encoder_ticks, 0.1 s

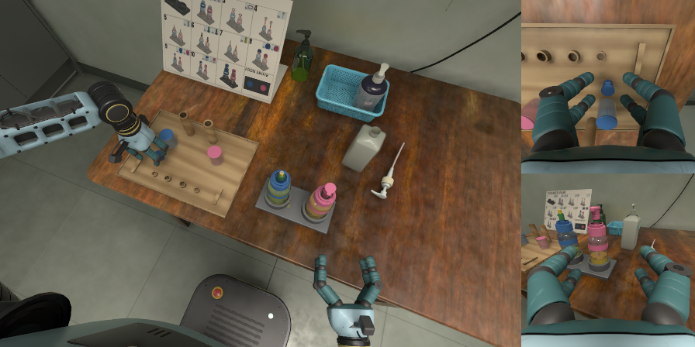R joints -61 52 -12 135 66 34 44, 325 -191 131, 94 33 -7, 33 -94 0, 82, tips 19 -49 131, 19 49 131, -19 49 131, -19 -49 131. L joints 65 74 -84 103 79 -74 -61, 431 375 64, 0 0 -100, 1 100 0, 38, tips 19 27 131, 19 -27 131, -19 -27 131, -19 26 132. Torso joints 677. Base. Camera 211 -41 711, 39 14 -91, 36 -93 1
1356,2640,1914,3586,2802,2437,2548,82,19,-49,131,19,49,131,-19,49,131,-19,-49,131,2786,2894,1093,3214,2948,1209,1350,38,19,27,131,19,-27,131,-19,-27,131,-19,26,132,677,0,0,2048

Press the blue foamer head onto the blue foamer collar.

1356,2640,1914,3586,2802,2437,2547,82,19,-50,131,19,50,131,-19,50,131,-19,-49,131,2770,2882,1085,3199,2938,1231,1350,36,19,26,131,19,-26,131,-19,-26,131,-19,26,132,677,0,0,2048
